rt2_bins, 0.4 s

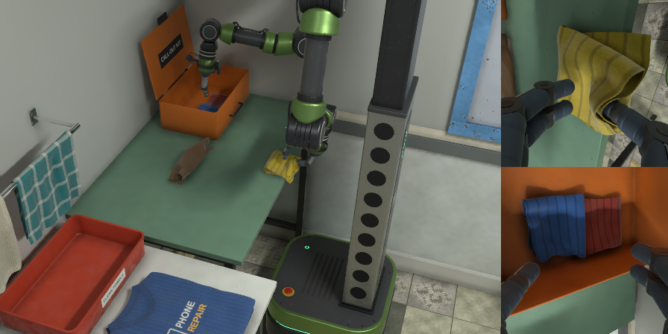R 574 -129 186, 9 -44 -89, 0 -90 44, 89, tips 0 -54 146, 12 53 146, -12 53 147. L 198 45 45, 69 0 -72, -72 0 -69, 20, tips 0 19 146, 12 -18 147, -12 -18 147. Base. Camera -290 1824 1401, 27 -75 -60, -94 -34 1

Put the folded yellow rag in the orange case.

0 128 128 128 128 128 128 73 128 128 128 128 128 128 128 128 128 124 128 131 127 125 128 182 128 133 128 128 123 128 128 123 128 128 128 128
